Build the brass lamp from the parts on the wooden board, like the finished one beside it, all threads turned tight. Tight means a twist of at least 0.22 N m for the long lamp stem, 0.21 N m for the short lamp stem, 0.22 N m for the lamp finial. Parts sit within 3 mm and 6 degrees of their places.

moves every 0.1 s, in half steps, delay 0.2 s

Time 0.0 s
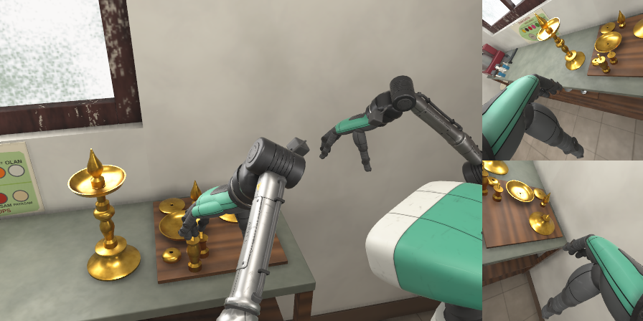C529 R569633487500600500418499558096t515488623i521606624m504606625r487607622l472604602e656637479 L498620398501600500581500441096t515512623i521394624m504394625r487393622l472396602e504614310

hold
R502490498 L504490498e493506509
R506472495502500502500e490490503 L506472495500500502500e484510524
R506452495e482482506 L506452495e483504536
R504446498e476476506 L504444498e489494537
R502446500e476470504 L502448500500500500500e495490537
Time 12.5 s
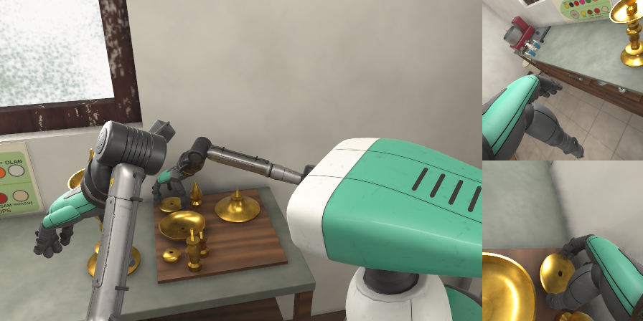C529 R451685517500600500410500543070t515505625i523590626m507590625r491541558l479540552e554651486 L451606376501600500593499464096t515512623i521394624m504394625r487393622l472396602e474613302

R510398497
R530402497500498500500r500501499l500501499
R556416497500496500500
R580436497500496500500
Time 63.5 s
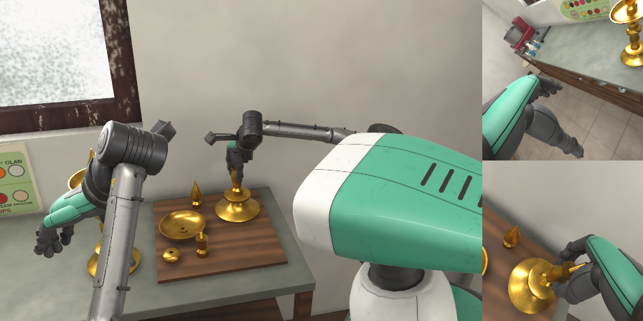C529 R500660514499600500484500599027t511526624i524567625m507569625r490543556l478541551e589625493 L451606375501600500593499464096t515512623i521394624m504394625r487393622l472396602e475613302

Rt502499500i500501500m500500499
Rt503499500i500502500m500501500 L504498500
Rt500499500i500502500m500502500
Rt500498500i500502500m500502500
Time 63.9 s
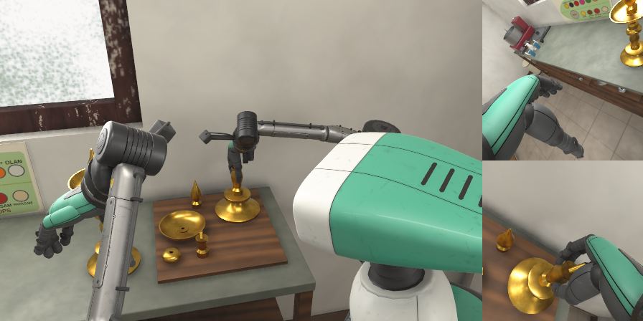C529 R500659514499600500484500599030t513524624i524568625m507570625r490543556l478541551e590624493 L452605376500600500593500464096t515512623i521394624m504394625r487393622l472396602e475613302

Rt500498500i500503500m500503500
R502498500500478500500i500501500
R504498500500442500500t501498500i500501500m500501500r500499502l500499501
R506498501500416498500r500499504l500499503
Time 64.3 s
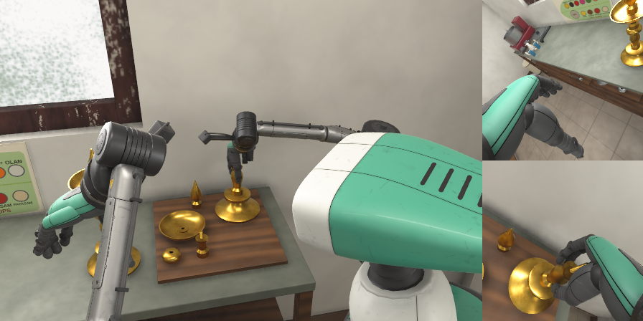C529 R500660514499600500483500599035t512522624i524571625m506573625r490543556l478541551e589624493 L451606375501600500593499464096t515512623i521394624m504394625r487393622l472396602e475613302

R504498500500408500500t502499500i499501500r500499503
R502498500500430502500i499501500r500499506l501499505
R500498500500464502500i500501500
Rr500499505l500500503
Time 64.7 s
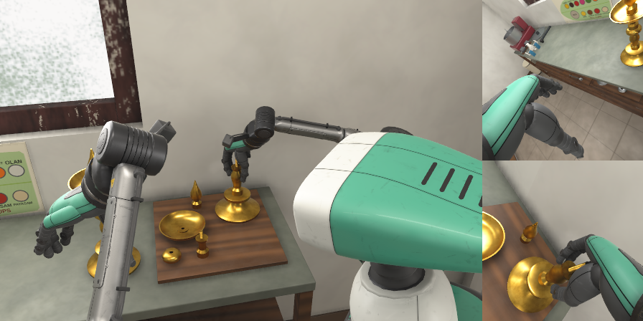C529 R500659514500600500433500574037t514521624i524572625m506574625r490541560l478540554e600628492 L451605375501600500593500464096t515512623i521394624m504394625r487393622l472396602e475613302

Rr500500502l500500502
Rr500500502l500499502
R502500500500504500500t500504500i500496500m500495500
R502500500500508500500
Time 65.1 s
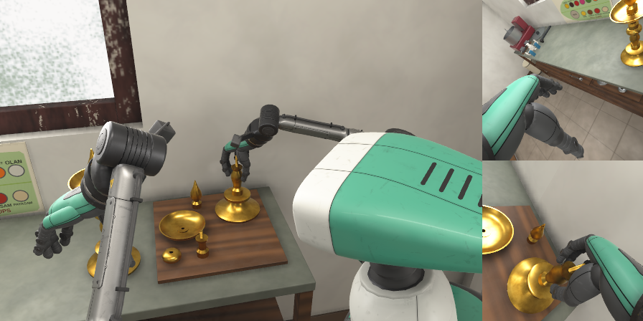C529 R500659514500600500427500568037t515521624i524573625m506574625r490540565l478539559e602629491 L451606375501600500593499464096t515512623i521394624m504394625r487393622l472396602e475613302

R500500500500508500500i500496500m500495500
Rt500503500i500496500m500501500
R500498500500508500500t501506499i499498500m500497499r500500499
R500498500500518500500t502518495i498493498m499491497r500500497l501501498
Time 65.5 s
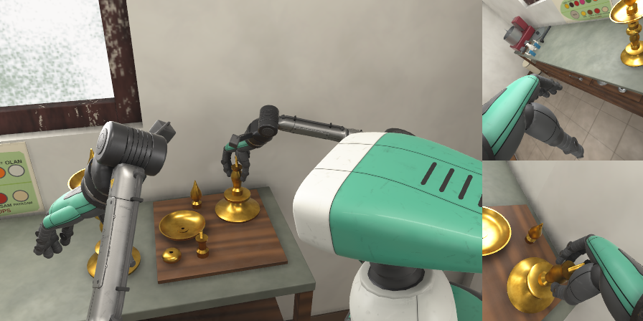C529 R500659515500600500430500571031t514523624i524568625m506570625r490540566l478539559e602629491 L451606375501600500593499464096t515512623i521394624m504394625r487393622l472396602e475613302

R498500498500526500500t503522494i498490497m499489496l501501497
R498500498500528500500r500500497
R498498500500528500500t505523493i499490497m500489496r500500497l501500498
R500498500500528500500t507526491i498489496m500488495r500500497l501500498
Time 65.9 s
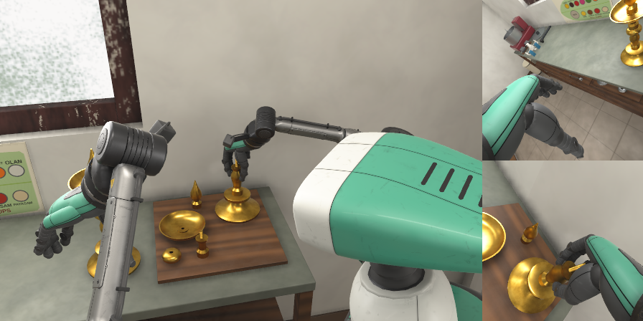C529 R500659514500600500440500580027t512526624i524567625m506568625r490540563l479539557e600628491 L451606375501600500593500464096t515512623i521394624m504394625r487393622l472396602e475613302

R500498500500528500500t510529490i498488497m500486495r500500497l500500498
R500498500500528498500i498488497r500500497l500500498
R500498502500524498500t512529490l500500498
R500498502500518500500i497488496r500501498l500501498
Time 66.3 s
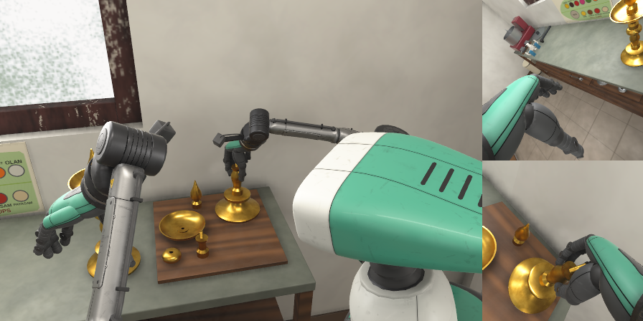C529 R500659514500600500458500591026t509526623i524566625m507569625r490540559l479540554e595627492 L451606375501600500593500464096t515512623i521394624m504394625r487393622l472396602e475613302

R500498500500514500500
R502498500500512500500t514530489m498485494r499501498l500501499
R500498500500512500500
R500498500500512500500
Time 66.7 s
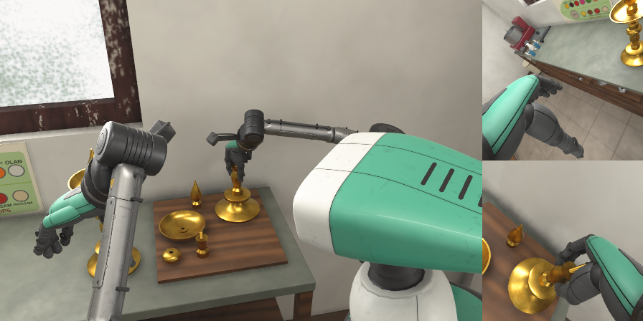C529 R500659514500600500466500594026t509526623i524566625m507569625r490541558l479540552e594626493 L451606375501600500593499464096t515512623i521394624m504394625r487393622l472396602e475613302

R502498502500510500500t516530489r500502499l500501499
R502498502500510500500
R502498500500512500500
R500498500500512500500
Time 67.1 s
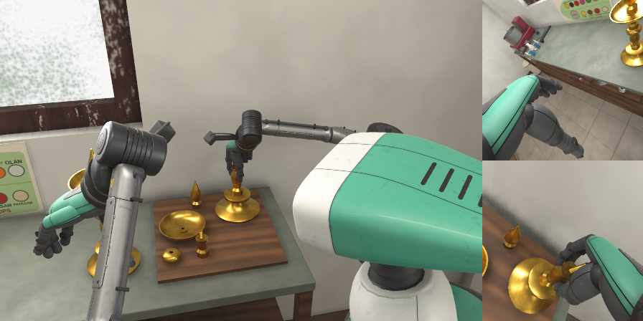C529 R500659514500600500472500596026t510526623i524566625m506568625r490542556l478542551e592626493 L451606375501600500593499464096t515512623i521394624m504394625r487393622l472396602e475613302

R500500500500496500500
Rt516530489i497487496
hold
hold
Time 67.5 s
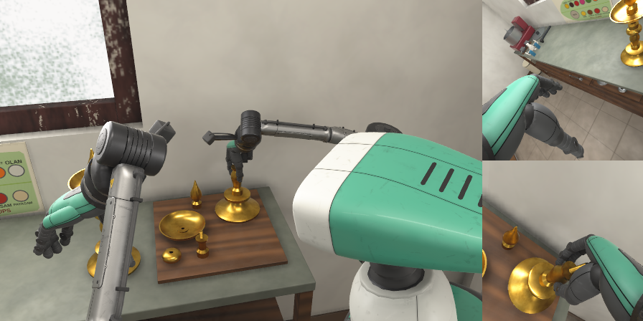C529 R500659514499600500472500596026t511526624i524567625m506568625r490543556l478542551e592626493 L451606375501600500593500464096t515512623i521394624m504394625r487393622l472396602e475613302

hold
Rt509517496i499492498m500492498
Rt501502500i500499500m500499500
Rt500499500i500501500m500501500
Rt501499500i499502500m500501500
Rt501499500i499502500m500502500
Rt501498500i500503500m500502500
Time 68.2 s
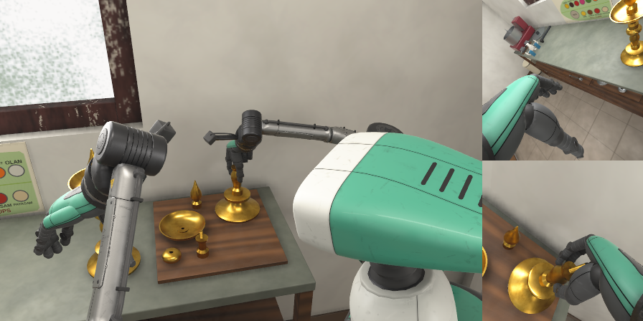C529 R500659514499600500473500596030t510524624i524568625m506570625r490543556l478542551e592626493 L451606375501600500593499464096t515512623i521394624m504394625r487393622l472396602e475613302

Rt503494500i500506500m500506500r500499502l500499501
Rt504495500m500504500r500498506l501498505
Rt503497500i500503500m500502500r500499505l500499504
Rl501498504
R502490500t501498500i500502500m501502500r500500502l501498503
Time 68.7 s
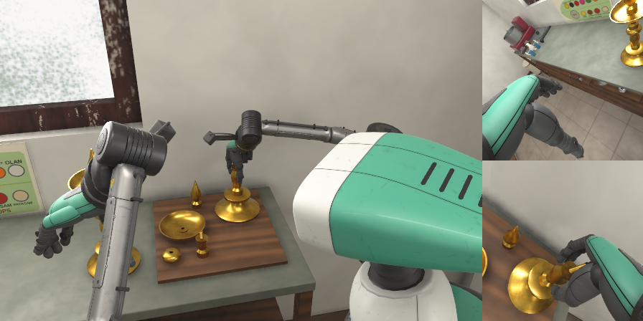C529 R500659514499600500473500596041t513519624i524574625m506575625r490542558l478540553e592626493 L451606375501600500593499464096t515512623i521394624m504394625r487393622l472396602e475613302

R502474500r500500502l501499503
R500450498t500495500i500505500m500505500r500500502
R495428494500498500500t500494500i500507500m500506500r500500502
R482422481500492500500t500496500i500504500m500504500r500500502l500500501
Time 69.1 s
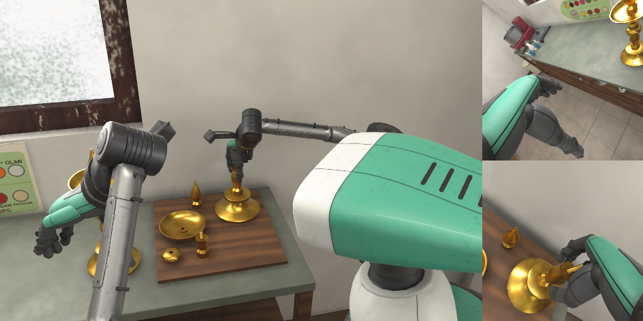C529 R500656514499600499473500596045t515517624i524577625m506577625r490541563l479538558e591625493 L451606375501600500593499464096t515512623i521394624m504394625r487393622l472396602e475613302

R462440455500484500500t500493500i500507500m500507500l500500501
R444474433500476500500t500496500i500503500m500503500r500499501
R435512421500470500500t500494500i500505500m500505500r500499501e460486500
R435538419500470500500t501497500e462492499
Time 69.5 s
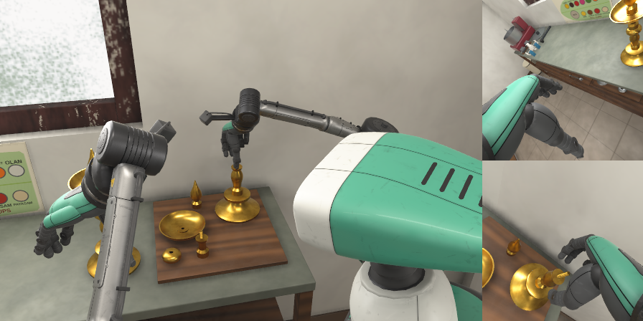C529 R495643508499600500466500594060t514509624i524585625m506585625r490541565l479539559e584621493 L451605375500600500593500464096t515512623i521394624m504394625r487393622l472396602e475613302

R435546419500470500500t501497500i500503500m500503500e458494498
R435548419500470500500i500502500m500502500e455498496
R435544421500470500500
R435546421500470500500t500498500i500502500m500502500
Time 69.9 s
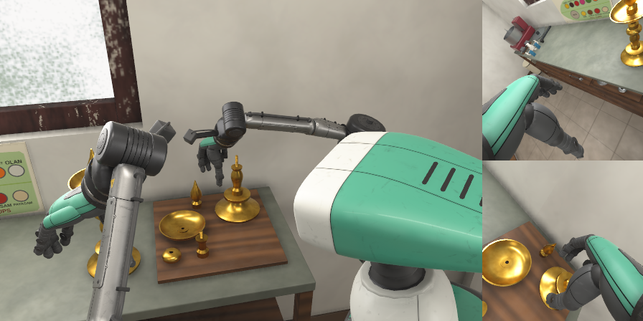C529 R483649494500600500449500586067t515506624i524588625m506588625r490540566l479539559e577620493 L451606375501600500593499464096t515512623i521394624m504394625r487393622l472396602e475613302

R435546419500470502500i500501500m500501500
R437548421500472502500i500501500m500501500
R439554427500472500500e444508485
R448562438500476500500e450508484
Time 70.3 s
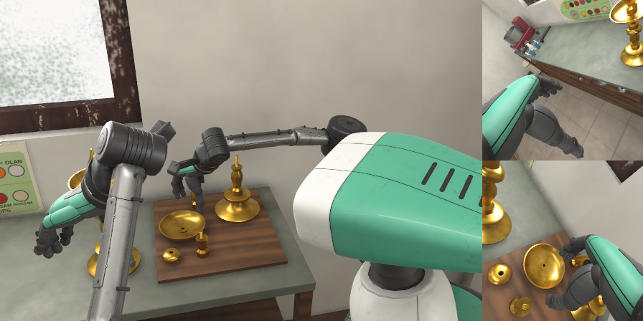C529 R468660475500600500430500571071t515504624i524590625m506590625r490540566l479539559e563621490 L451606375500600500593500464096t515512623i521394624m504394625r487393622l472396602e475613302

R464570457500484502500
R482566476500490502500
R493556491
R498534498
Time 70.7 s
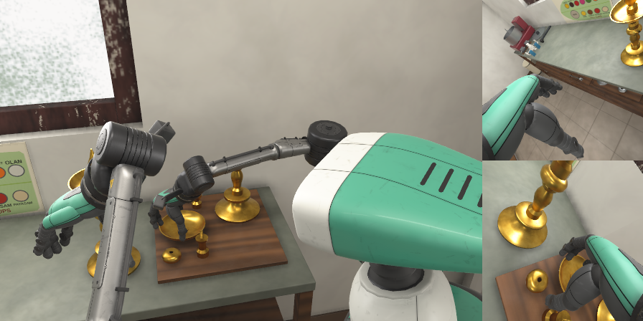C529 R459671464501600500421500561072t515503624i524590625m506590625r490540566l479539559e556622488 L451606375501600500593499464096t515512623i521394624m504394625r487393622l472396602e475613302

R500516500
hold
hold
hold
